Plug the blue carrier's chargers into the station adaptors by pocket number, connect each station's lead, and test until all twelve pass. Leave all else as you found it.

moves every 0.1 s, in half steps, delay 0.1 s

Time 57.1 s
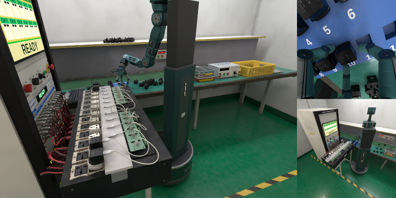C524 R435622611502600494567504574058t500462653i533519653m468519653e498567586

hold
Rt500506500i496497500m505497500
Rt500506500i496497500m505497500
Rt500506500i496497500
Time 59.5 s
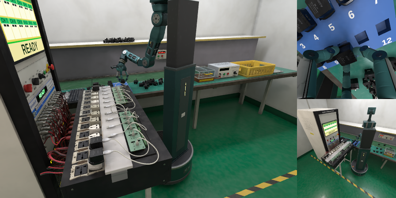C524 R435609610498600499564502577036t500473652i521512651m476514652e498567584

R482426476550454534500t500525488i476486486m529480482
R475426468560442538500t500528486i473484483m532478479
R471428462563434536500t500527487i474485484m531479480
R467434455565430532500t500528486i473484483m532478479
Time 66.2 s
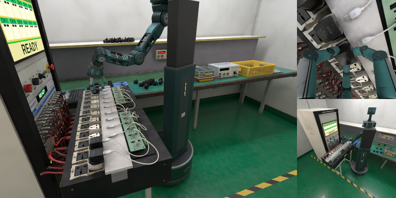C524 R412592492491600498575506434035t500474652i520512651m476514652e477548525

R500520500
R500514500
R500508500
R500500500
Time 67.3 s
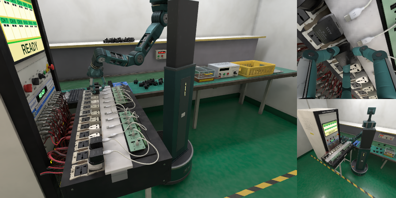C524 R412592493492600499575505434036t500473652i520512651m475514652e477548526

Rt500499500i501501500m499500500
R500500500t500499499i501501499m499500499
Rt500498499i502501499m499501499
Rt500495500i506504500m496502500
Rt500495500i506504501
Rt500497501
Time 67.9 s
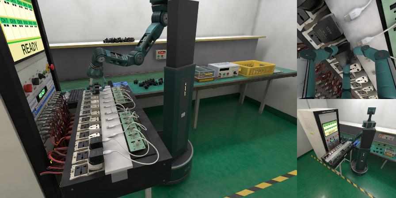C524 R412592492492600499575505434046t500468652i525514651m472516652e477548525

Ri503502501
Ri502501501
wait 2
R500496500t500496500i504502500m497502500
R500488500
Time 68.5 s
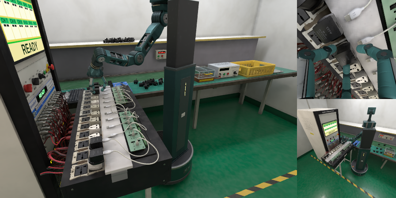C524 R412591492492600499575505434053t500465653i530517652m470518652e477548525

R500476500
R502468503497502502500
R501464513485510507500
R502464525473522513500
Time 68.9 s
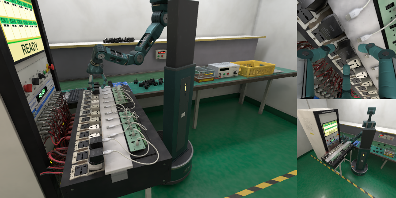C524 R412585493490599495573504431060t500462653i533519652m467519652e477549527

R501470542455536519500
R500480559441550523500
R499486572432562524500
R496484579430570521500
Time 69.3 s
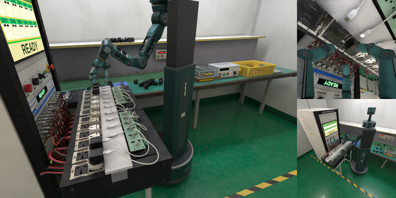C524 R411580504467587464546482413060t500462653i533519652m467519652e485560541

R494482584431574515500
R495482589433576510500
R498482594433576507500
R500484600437578505500
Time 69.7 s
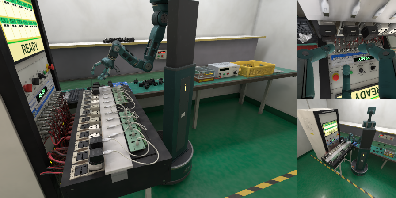C524 R410575522436561454501440420060t500462653i533519652m467519652e496568556

R504486607437580502500
R508490609438582499500
R511494610440582498500
R515496609440584498500
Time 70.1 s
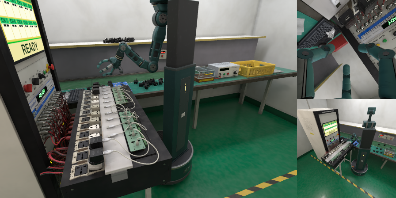C524 R411572546413544476466413466060t500462653i533519652m467519652e507571564

R521500608438584497500
R526504607438582497500
R530510602440582495500
R535516596441582493500
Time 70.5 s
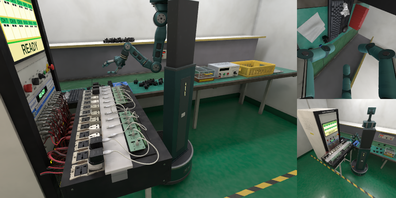C524 R416573569411543512462413530060t500462653i533519652m467519652e514572567

R539524587439582489500
R541534578438582488500
R541544569438582485500
R542554559438580480500
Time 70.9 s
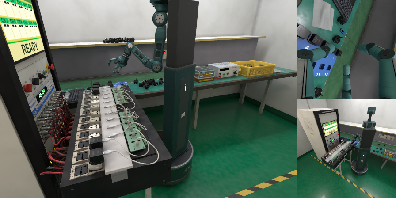C524 R425581587431562537490441580060t500462653i533519652m467519652e516572568

R540562548437576476500
R538570537437574472500
R534576528435572465500
R530580521436570463500
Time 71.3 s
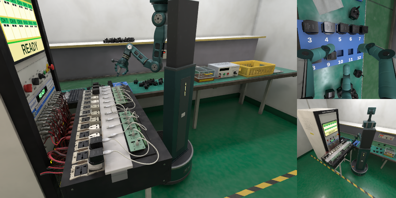C524 R434596595467590529532482593060t500462653i533519652m467519652e512572571

R523578514440562462500
R519570507447552462500
R514550503462536470500
R508532502475524480500
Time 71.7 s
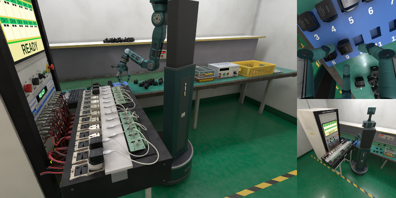C524 R439611596498600499563502577060t500462653i533519652m467519652e506570576

R506514501487512491500
R503504501
hold
hold
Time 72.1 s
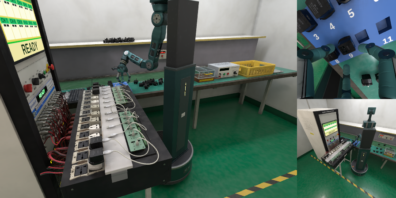C524 R440613596502600493568504574060t500462653i533519652m467519652e505570578

R499508498
R499518498500502500500
R499526498502504499500
R500532500502504499500
R500532500
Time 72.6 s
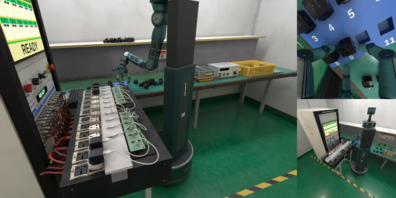C524 R440617596502600494569503572060t500462653i533519652m467519652e506570577

R500528500
R500520500
R500512500
hold
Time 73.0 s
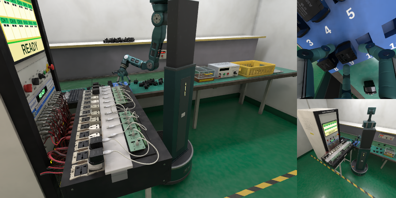C524 R440622596502600494569503572060t500462653i533519652m467519652e506571576

hold
R500500500
hold
Rt500503500i498499500m502499500
Rt500505500i496498500m504498500
Rt500505500
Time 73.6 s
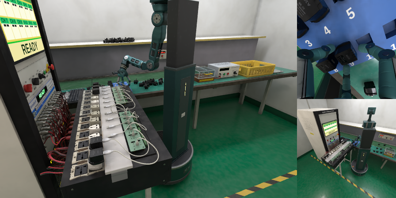C524 R440623596502600494569503572056t500464653i532518652m468518652e506571576

Rt500505500i496498500m504498500
Rt500505500i496498500m504498500
Rt500505500i496498500m504498500
Rt500505500i496498500m504498500
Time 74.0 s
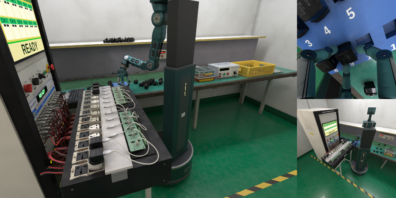C524 R440623596502600494569503572045t500470653i527516652m473516652e506571576

Rt500505500i496498500m504498500
Rt500500499i496498500m499500500
Rt500502499i499500500m501500500
Rt500513495i487492494m515491494
Rt500524490i474485486m529483485
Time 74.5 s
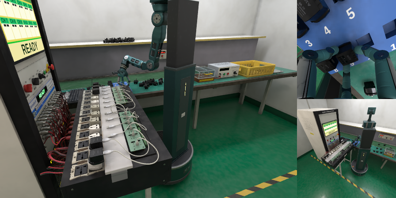C524 R440622596502600494569503572042t500472652i525514653m473516653e506571576

Rt500531484i465480476m537478475
Rt500527486i470483481m534480479
Rt500521491i478487488m527484486
hold
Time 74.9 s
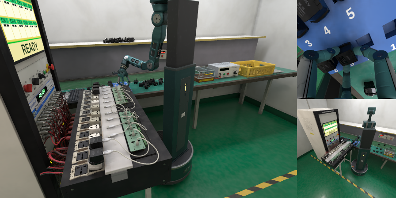C524 R440622596502600494569503572037t500474652i522513651m475514652e506571576

Rm526484485
Rm527484485
R500496500
R500490500
R500480500
R500470500
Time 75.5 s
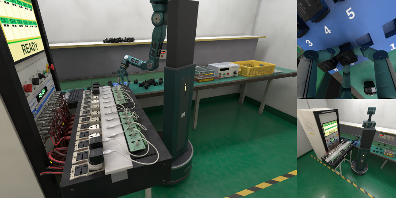C524 R440621596502600494569503572037t500474652i522513651m475514652e506571576

R499456498501500502500
R497446499505496504500i478488488m526483485
R493432497515486512500m526483485
R490424495527474521500m526483485
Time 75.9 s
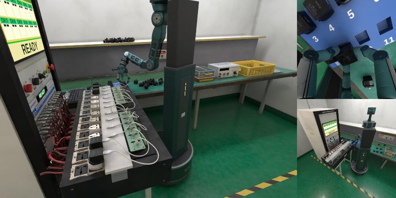C524 R439611596499600497568503574037t500474652i522513651m475514652e506571576

R484420489544458531500t500523489i477487487m528482483
R476418485555446538500t500525487i473485484m531480480
R471420476562436538500t500524488i474486485m530481481
R466426469563432536500t500525488i473485485m531480481
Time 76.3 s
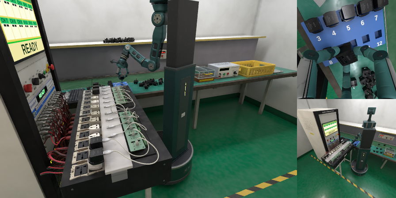C524 R434594594472592526541487590036t500474652i522512651m475514652e510572571

R461434461563428531500t500528486i470484481m534478477
R457440451562424527500t500529485i469483480m535477476
R456452438562422520500i469483480m535477476
R457462428563422517500i469483480m535477476
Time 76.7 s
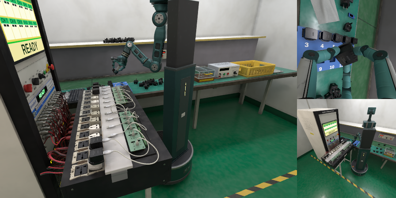C524 R425579585435566538498449586036t500474652i521512651m475514652e513572568

R458470415561420513500i469483480m535477476
R460478407560418512500i469483480m535477476
R465488397558416508500i469483480m535477475
R469494389559416507500i469483480m535477475
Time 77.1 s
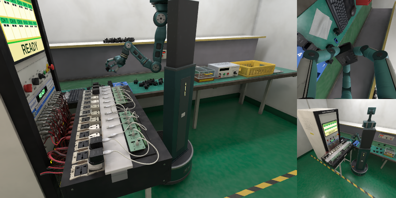C524 R416573566413546517465417543036t500474652i521512651m475514652e512572566

R477496382559416507500i469483480m535477475
R484498378559416507500i469483481m535477476
R490500373558416506500i469483481m535477476
R496500372558418506500t499529485i469483480m534477475
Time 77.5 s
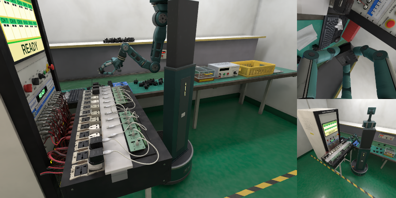C524 R411572540411542481462410479036t500474652i521512651m475514652e506571561

R506502373558418506500t499529485i469484480m534477475
R512504374560416505500t499529485i469484480m534476475
R519508377562418503500t499529485i469484481m534476476
R525512380562420501500t499529485i469484481m534476476
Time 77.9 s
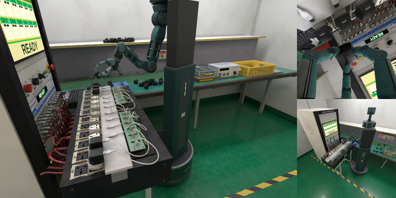C524 R413573512431554452494430429036t500474652i521512651m475514652e497568552

R531516385564422497500t499529485i469484481m534476476
R534514393568424495500t499527486i472485483m532478478
R534512400571428488500t499524488i475487486m529479481
R530510405571432481500t499521491i479490490m525481485
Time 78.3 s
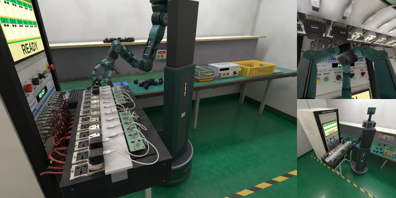C524 R420577488461580454540470413036t500474652i521512651m475514652e489560535

R524506418566442477500t499522490i477489488m527480483
R519504433560454476500t499527487i472486484m532477478
R513502454548468482500t499529485i469484481m535476475
R508500471532480487500t499529485i469484481m535476475
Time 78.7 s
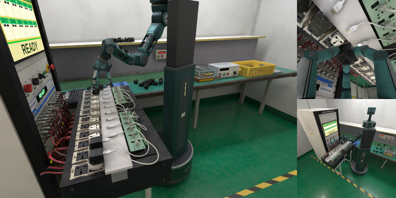C524 R425579473489599488570499428036t500474652i522512651m475514652e482543515

R504502488516490492500t499527486i471485483m533477477
Rt499522490i478489489m527480483
R501500502t499521491i480490490m525480484
Rt499521491i479490490m526480484
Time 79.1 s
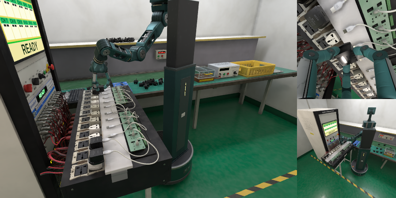C524 R426579470494600498574503433036t500474652i522513651m475514652e481538511

Rt499521491i479490490m526480484
R493504504t499521490i479490490m526480484
R483506511t499522490i479490490m526480484
R472510520501500502500t499522490i479490490m526480484
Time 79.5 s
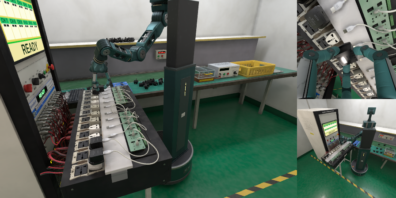C524 R425580471494600498574503433037t500474652i522513651m475514652e480539512

R464514525t499522490i479490490m526480484
R464518525501502502500t499522490i479490490m526480484
R470518519t499522490i480490490m526480484
R483514511499500503500t499522490i480490490m526480484
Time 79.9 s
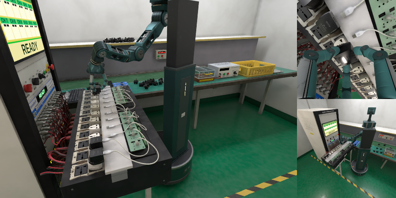C524 R418583476493600499574504433037t500474652i522513652m475514652e477538514

R495510503t499522490i480490490m526480484
R500506500501500502500t499522490i480490490m526479483
Rt499522490i480490490m526479483
Rt499522490i480490490m526479483
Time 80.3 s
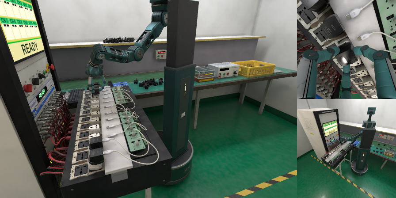C524 R417585477492600499574505433037t500474652i522513652m475514652e477539515

Rt499522490i480490490m526479483
Rt499522490i480490490m526479483
R501500502t499522490i480490490m526479483
R501502502t499522490i480490490m526479483
R501506502t499522490i480490490m526479483
R500508500t499522490i480490490m526479483
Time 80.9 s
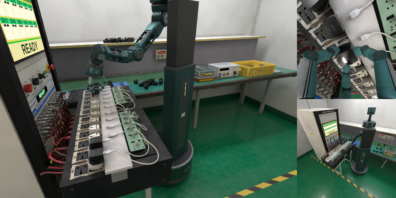C524 R417585477492600499574505433037t500474652i522513652m475514652e477539515

R500510500t499522490i480491490m526479483
R500508500t499522490i480491490m526479483
R500508500t499522490i481491490m526479483
R500508500t499522490i481491491m526479483
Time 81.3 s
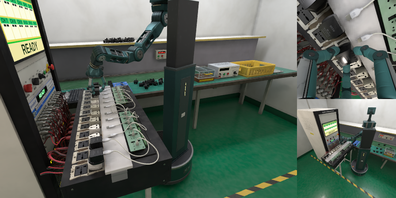C524 R417587477492600499574505433037t500474652i522513652m475514652e477539515

Rt499522490i481491491m526479483
R501504502t499522490i481491491m526478483
Rt499522490i481491491m526478483
Rt499522490i481491491m526478483
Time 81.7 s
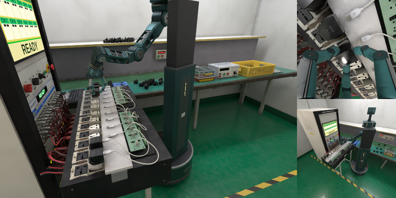C524 R417588477492600499574505433037t500474652i522513652m475514652e477540515

Rt499522490i481491491m526478483
R500506500t499522490i481491491m526478483
R500512500t499522490i481491491m526478483
R500518500t499525488i478489488m529476479
R501522502t499528486i474487486m532475476
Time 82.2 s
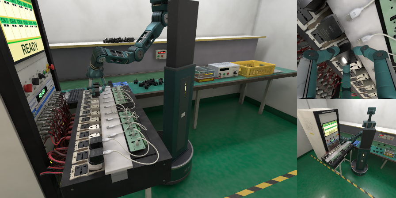C524 R417589477492600499574505433037t500474652i522513651m475514652e477540515

R500526500t499530484i471485483m535474473
R500530500t499530484i471485483m535474474
R500528500t499529485i472485483m532475476
R500526500t499529485i472486484m532475476
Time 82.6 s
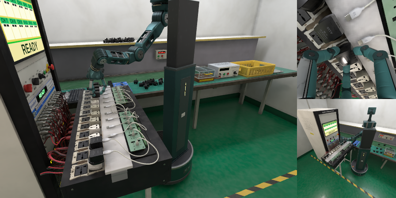C524 R417592477491600498574506433036t500474652i521512651m475514651e477540515

R500518500t499529485i472486484m532475476
R500512500i468482479m535480478
R500506500
R500498500
